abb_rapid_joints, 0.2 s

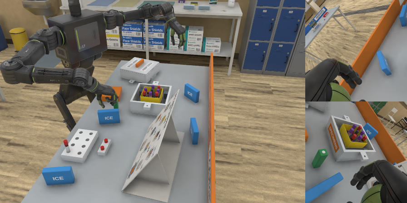R joints 80 61 -87 102 106 -54 -39, 463 -201 161, 1 1 -100, 31 95 1, 31, tips 15 24 124, 24 70 126, 6 70 125, -10 40 66, -21 40 59. L joints 84 81 -67 111 77 -74 30, 467 389 296, 0 0 -100, -100 0 0, 30, tips 15 -24 125, 23 -69 126, 6 -69 125, -10 -40 66, -22 -39 59. Torso joints 470. Base. Camera 1288 -823 865, -53 63 -57, 77 64 -1
T_ROB_R: MoveAbsJ [80.5,60.8,-87.3,102.4,106.3,-53.9,-38.8], vmax, fine, tool0;
T_ROB_R: g_MoveTo 31.3;
T_ROB_R: Set_thumb [14.8,23.7,124.3];
T_ROB_R: Set_index [23.5,70.0,125.6];
T_ROB_R: Set_middle [6.1,70.1,125.4];
T_ROB_R: Set_ring [-10.1,39.8,66.1];
T_ROB_R: Set_little [-21.2,39.5,59.5];
T_ROB_L: MoveAbsJ [84.0,80.8,-67.0,110.9,76.7,-74.1,30.4], vmax, fine, tool0;
T_ROB_L: g_MoveTo 29.9;
T_ROB_L: Set_thumb [15.0,-24.3,124.6];
T_ROB_L: Set_index [23.4,-69.1,125.9];
T_ROB_L: Set_middle [5.9,-69.2,125.3];
T_ROB_L: Set_ring [-9.9,-40.0,66.0];
T_ROB_L: Set_little [-21.6,-39.4,59.5];
Set_torso [470.3];
Set_base [0.0,0.0,0.0];

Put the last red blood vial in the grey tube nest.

T_ROB_R: MoveAbsJ [80.0,66.4,-87.8,99.6,110.7,-54.7,-46.0], vmax, fine, tool0;
T_ROB_R: g_MoveTo 31.4;
T_ROB_R: Set_thumb [14.6,23.6,124.3];
T_ROB_R: Set_index [23.5,70.1,125.6];
T_ROB_R: Set_middle [6.0,70.2,125.3];
T_ROB_R: Set_ring [-10.2,40.1,65.6];
T_ROB_R: Set_little [-20.9,39.6,59.5];
T_ROB_L: MoveAbsJ [84.2,80.7,-66.9,110.8,76.8,-74.4,30.4], vmax, fine, tool0;
T_ROB_L: g_MoveTo 30.4;
T_ROB_L: Set_thumb [15.1,-24.2,124.6];
T_ROB_L: Set_middle [5.8,-69.3,125.2];
T_ROB_L: Set_little [-21.7,-39.4,59.0];
Set_torso [468.6];
Set_base [0.0,-0.1,0.0];
